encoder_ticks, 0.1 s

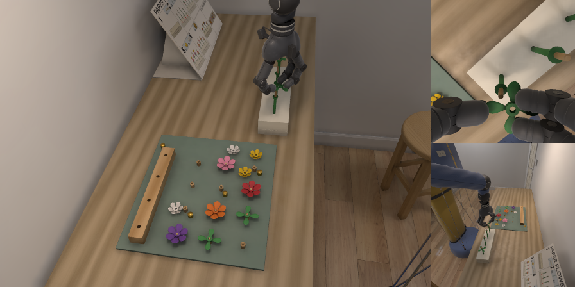R joints 92 49 -116 116 -67 -9 -82, 632 -283 155, -1 0 -100, -55 -84 0, 23, tips 0 -25 159, 15 20 160, -15 20 160. Torso joints 901. Base. Camera 427 575 817, 31 -63 -71, -92 -39 -6
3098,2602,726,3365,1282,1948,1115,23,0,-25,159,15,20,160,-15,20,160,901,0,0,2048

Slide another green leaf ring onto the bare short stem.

3097,2599,726,3361,1283,1949,1114,8,0,-23,158,15,18,159,-15,18,159,901,0,0,2048
